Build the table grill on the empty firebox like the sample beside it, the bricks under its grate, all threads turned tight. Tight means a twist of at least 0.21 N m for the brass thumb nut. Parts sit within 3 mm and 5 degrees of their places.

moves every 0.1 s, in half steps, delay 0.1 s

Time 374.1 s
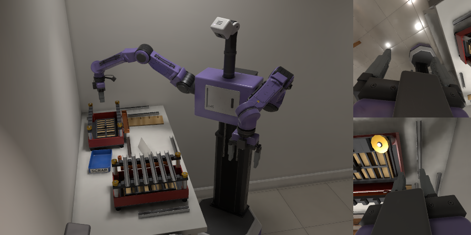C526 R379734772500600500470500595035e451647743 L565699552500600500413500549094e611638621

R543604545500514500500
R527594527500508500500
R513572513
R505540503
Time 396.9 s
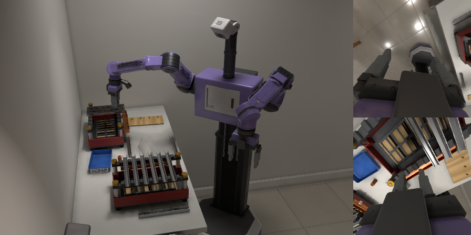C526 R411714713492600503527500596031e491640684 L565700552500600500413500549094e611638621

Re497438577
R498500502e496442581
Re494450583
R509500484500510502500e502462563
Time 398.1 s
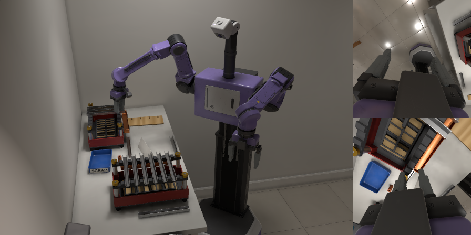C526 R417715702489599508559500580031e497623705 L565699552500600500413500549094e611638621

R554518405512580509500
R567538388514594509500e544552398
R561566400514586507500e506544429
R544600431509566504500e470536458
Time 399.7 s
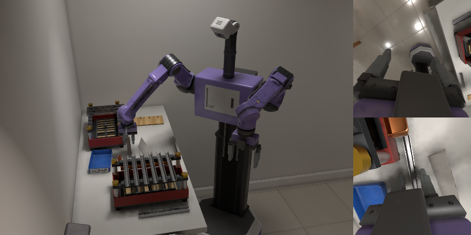C526 R431754679495597526598500519037e491642682 L565699552500600500413500549094e611638621

R500548500
R500548500
R500540500
R500530498
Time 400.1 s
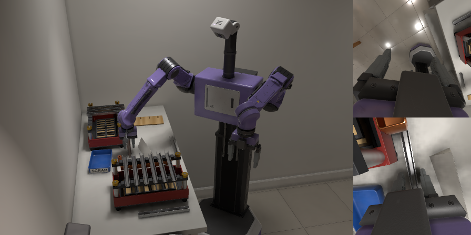C526 R431761679495597526598500519037e488646679 L565699552500600500413500549094e611638621

R500516500
hold
hold
hold
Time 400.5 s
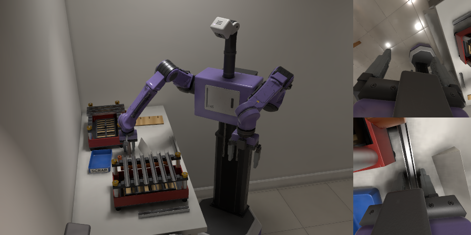C526 R431765678495597526598500519037e487649678 L565699552500600500413500549094e611638621

R500500500500500500463
hold
hold
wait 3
R506482501
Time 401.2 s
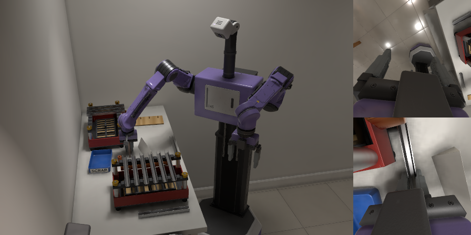C526 R431765678495597526598500519020e487649678 L565699552500600500413500549094e611638621

R515464503
R539452508
R558450513e550450523
R554436512e547442536
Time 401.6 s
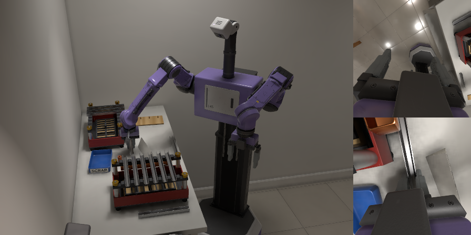C526 R435759679495597525598500519020e490645680 L564699552500600500413500549094e611638621

R535420508e536438549
R513422503e524446550
R504432501e518460541
R500436500
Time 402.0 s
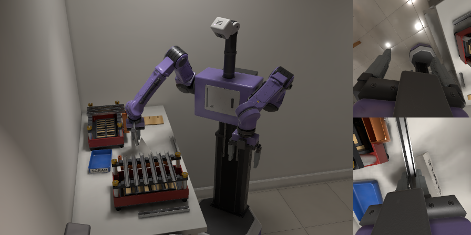C526 R441746681495597525598500519020e498634687 L565699552500600500413500549094e611638621

R498424502500496500500
R490402510500486500500
R477386526500472500500
R459400546500450500500
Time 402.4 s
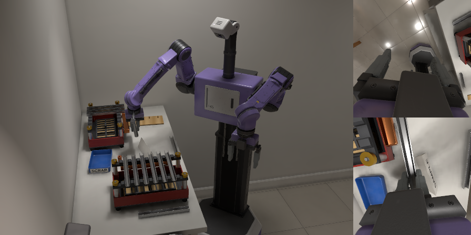C526 R440731681494597525597500524020e503628695 L565700552500600500413500549094e611638621

R442430562500432500500
R433468573502420500500
R429492574502418502500e464478568
R432506571502418502500e463486556
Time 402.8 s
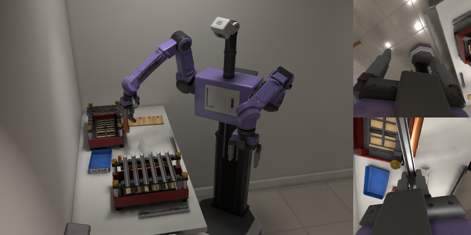C526 R430719693484597520578500562020e503620708 L565699552500600500413500549094e611638621

R434510570500418502500e466492547
R434508570500416502500e464496547
R435508572500416502500e457498555
R435508572500416502500e454502551
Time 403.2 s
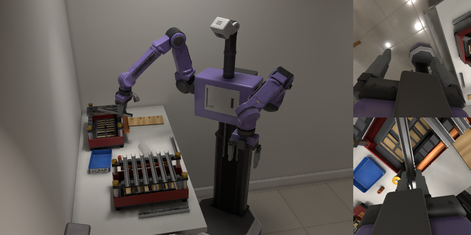C526 R417721705476597509536500593020e496618719 L565700552500600500413500549094e611638621

R436508570500420502500e456508543
R444508560500432502500e462510529
R457504545502448502500e470510519
R477502526502468502500e481506508
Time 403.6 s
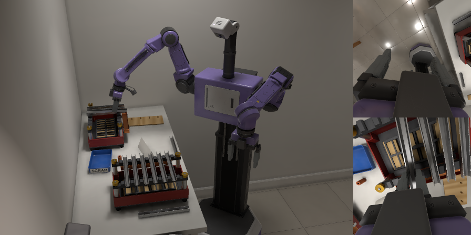C526 R407723718475597496489501599020e488619728 L565699552500600500413500549094e611638621

hold
R500498502
R500498500500500502500
R500498500
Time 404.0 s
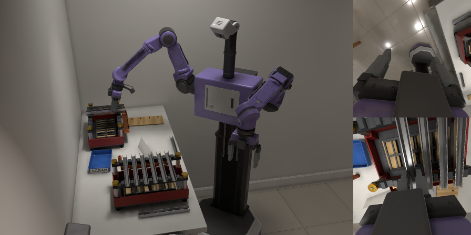C526 R405723720475597495479500598020e485620729 L565699552500600500413500549094e611638621

hold
hold
R500516502e490504492
R500532502e482508484
R500536502e479510480
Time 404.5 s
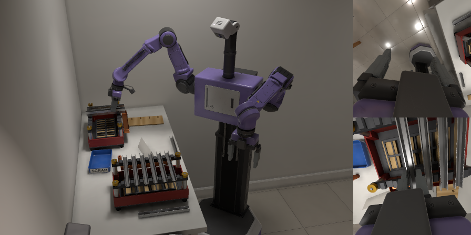C526 R404724720474597495479500598020e485620729 L565699552500600500413500549094e611638621

R500528502e486508483
R500522500e487508487
R502522502e485508489
R502516500e490506492
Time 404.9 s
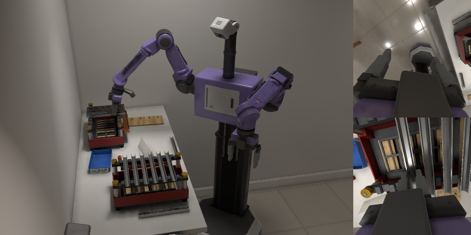C526 R404730720475597495480500598020e482622726 L565699552500600500413500549094e611638621

hold
hold
hold
R500500500500500500510
R500500500500500500509
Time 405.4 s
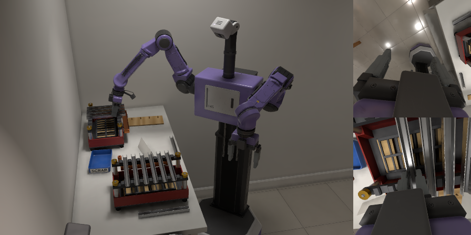C526 R404732720474596495480500598020e481622725 L565699552500600500413500549094e611638621

hold
hold
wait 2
R500470502e520494487
R500436500500502498500e540490468
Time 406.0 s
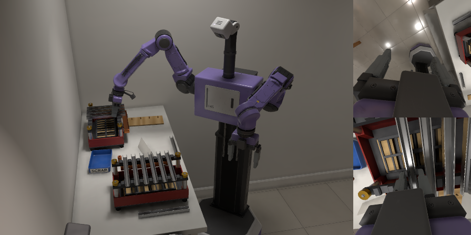C526 R404732720474597495480500598029e481622725 L565699552500600500413500549094e611638621

R506398492503502487500e554492438
R514384482504500474500e544504422
R520400471508498463500e516514435
R520432469507500459500e490516463
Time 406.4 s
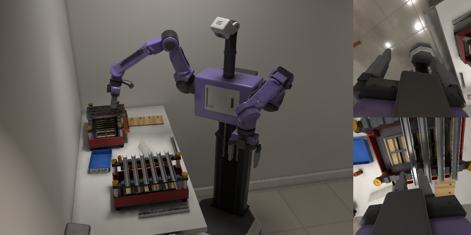C526 R406714718483599497480500598029e488621716 L565699552500600500413500549094e611638621

R514468480507500470500
hold
R502498502
hold
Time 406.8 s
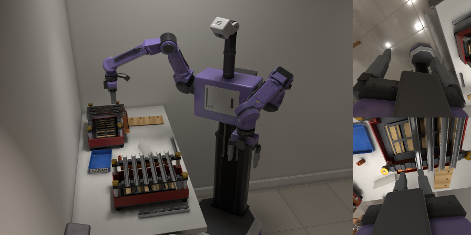C526 R408708715500600501480499598029e487623711 L564699552500600500413500549094e611638621

hold
hold
hold
R498502500
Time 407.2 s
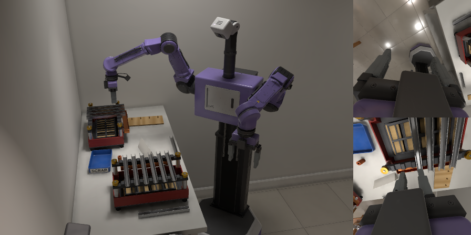C526 R408708715500600501480499598029e487623711 L565699552500600500413500549094e611638621

R498502500
hold
hold
hold
hold
